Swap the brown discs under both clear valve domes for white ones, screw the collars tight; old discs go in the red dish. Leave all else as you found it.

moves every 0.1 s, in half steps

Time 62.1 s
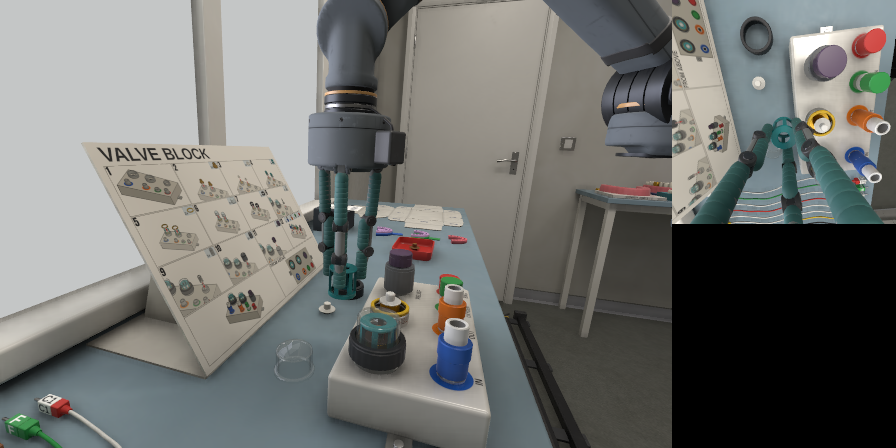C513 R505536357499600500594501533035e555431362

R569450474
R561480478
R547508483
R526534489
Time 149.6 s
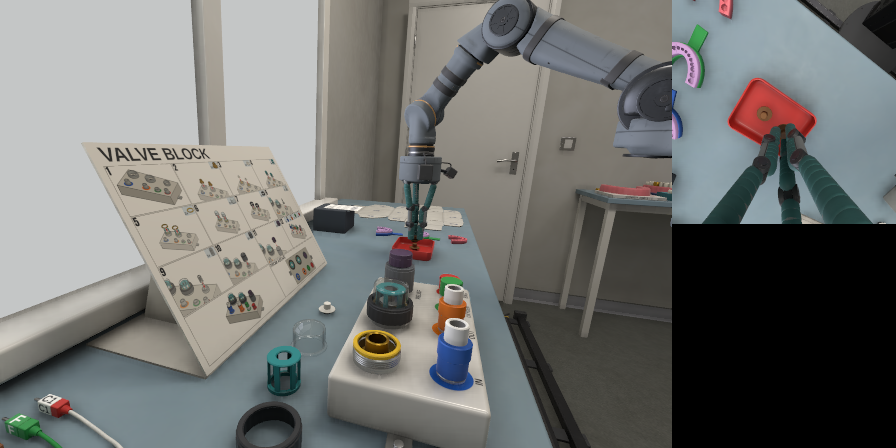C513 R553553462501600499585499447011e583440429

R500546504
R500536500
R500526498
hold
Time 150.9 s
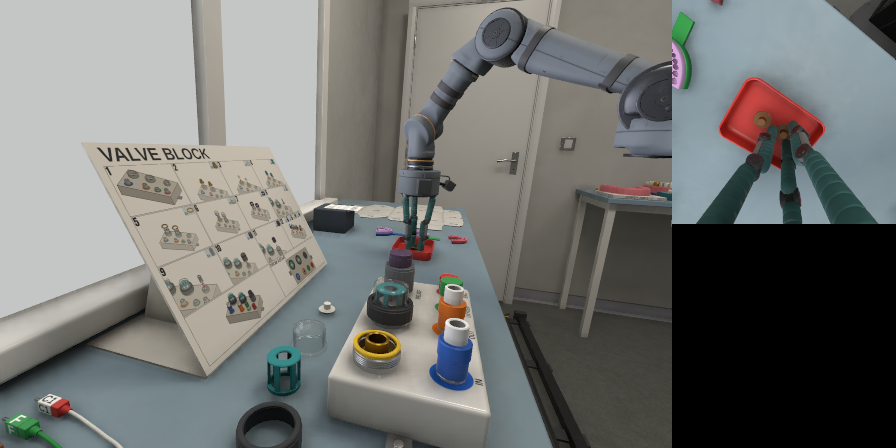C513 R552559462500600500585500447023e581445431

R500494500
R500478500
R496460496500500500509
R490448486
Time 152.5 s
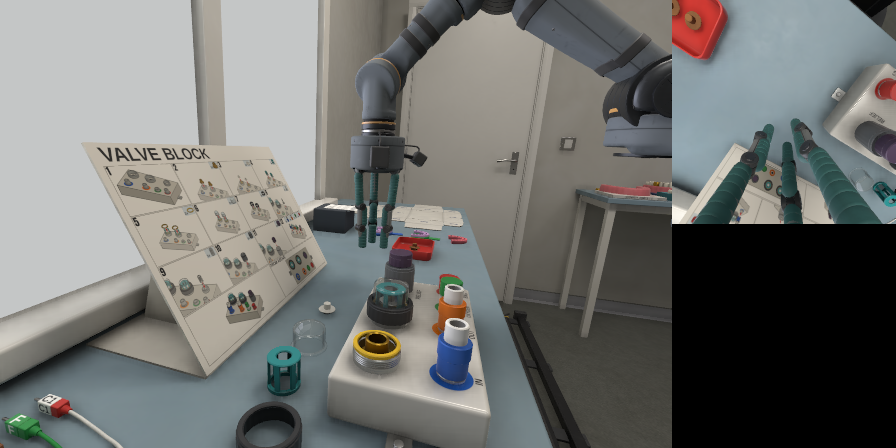C513 R518542410500600500585500447032e563433396

R441506410
R441510412
R443516412
R443522414
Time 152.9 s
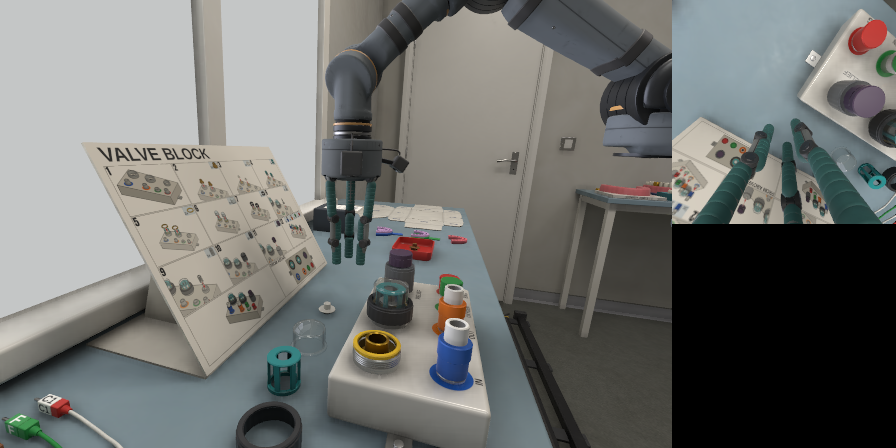C513 R505545391501600500585500447032e553437384

R448530424
R458538439
R473542461
R488540484
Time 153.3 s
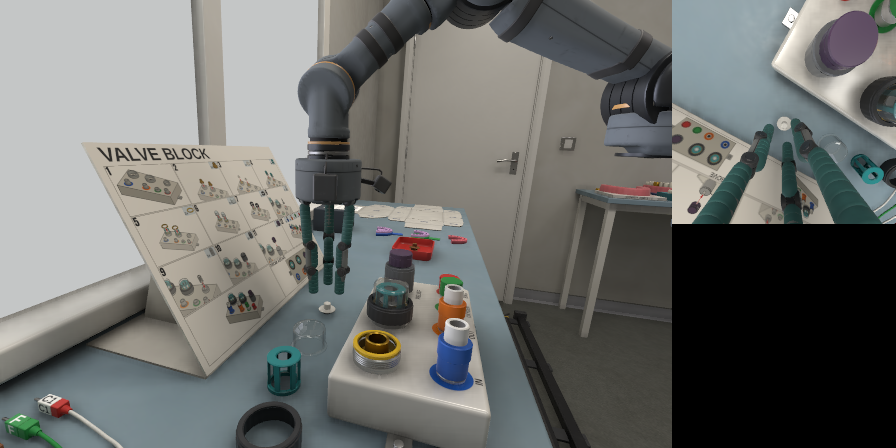C513 R497553379501600500585500447032e545445375

R498530498
hold
hold
hold
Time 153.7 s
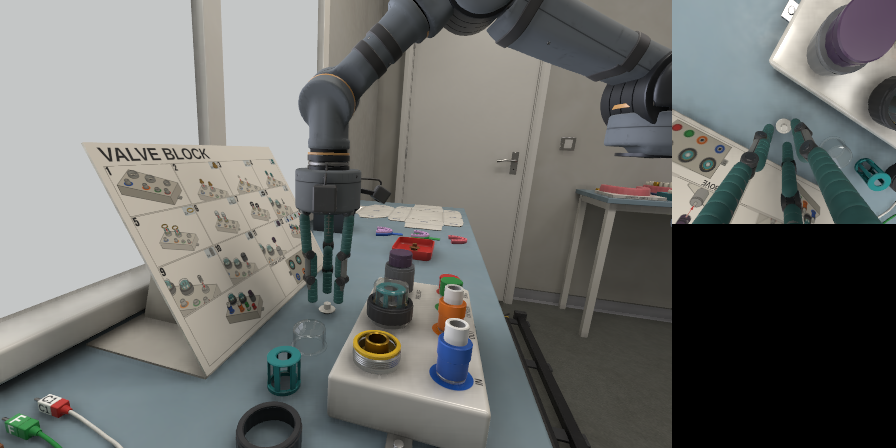C513 R497556379500600500585500447032e544447375

hold
R502508500
R504514500
R506518500
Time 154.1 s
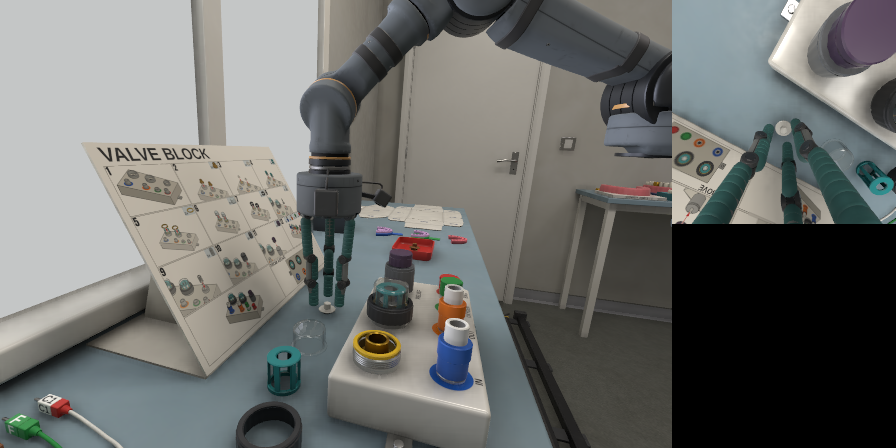C513 R498557379500600500585500447032e544448375

R504516500
R502514500
R500508500
hold
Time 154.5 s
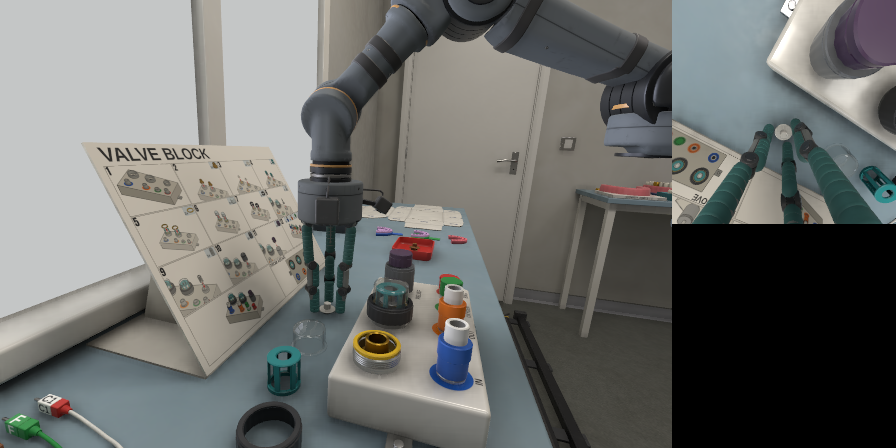C513 R498560379500600500585500447032e543449375

R500500500
R500500500500500500476
hold
hold
hold
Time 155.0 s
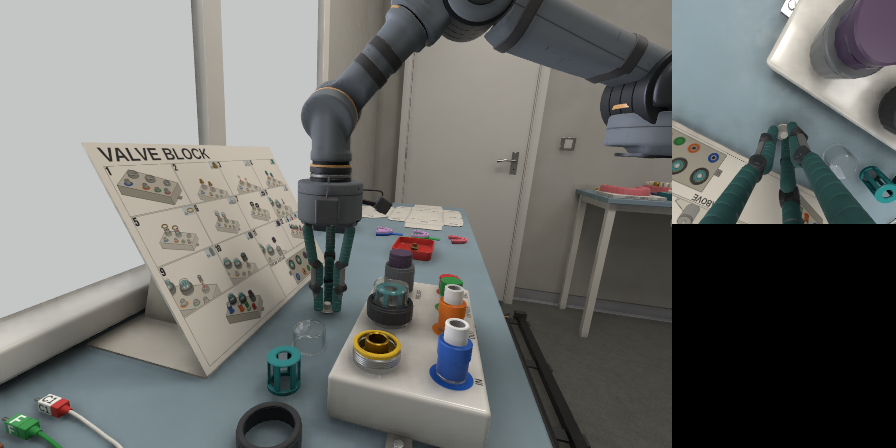C513 R498560379500600500585500447014e543449375

hold
hold
hold
hold
R500498500
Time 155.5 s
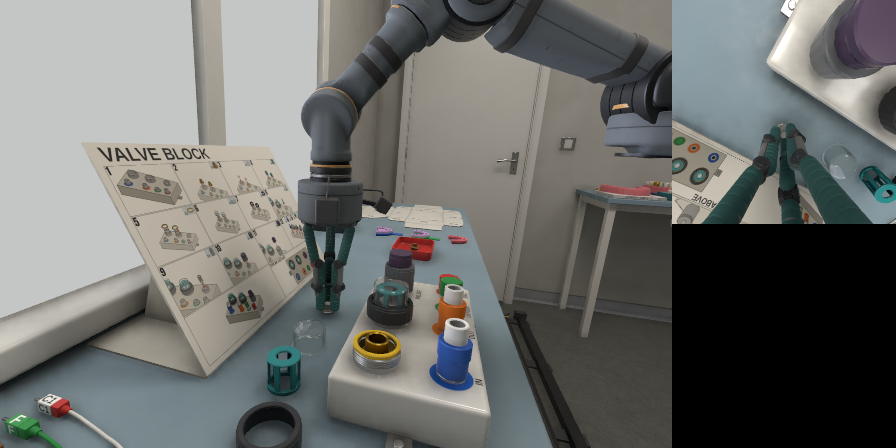C513 R498560379500600500585500447011e543449375

R500484498
R502468494
R505448482
R509434464
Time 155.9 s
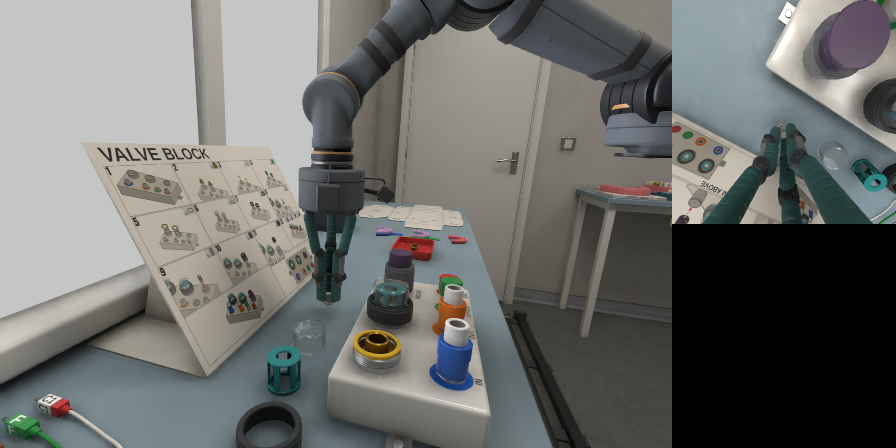C513 R499553378499600500584500446011e546445374

R516428444
R520432431
R522440421
R525450415
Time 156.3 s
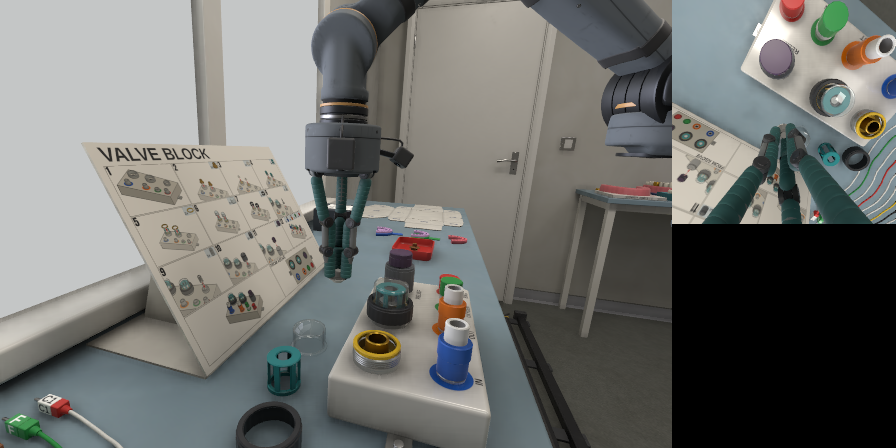C513 R502539364499600500585501447011e552433365

R527460411
R525468411
R525478415
R522490421e513494460
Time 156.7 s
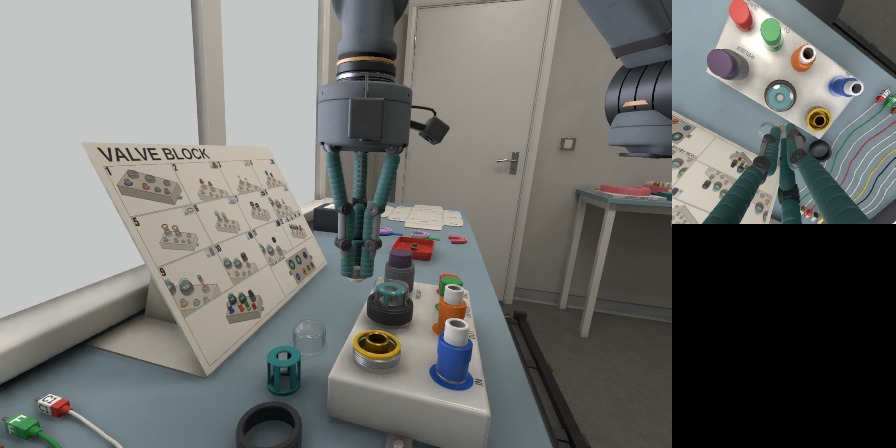C513 R508532345499600500585500447011e557427354

R520502431
R516512442
R513526454
R509536470
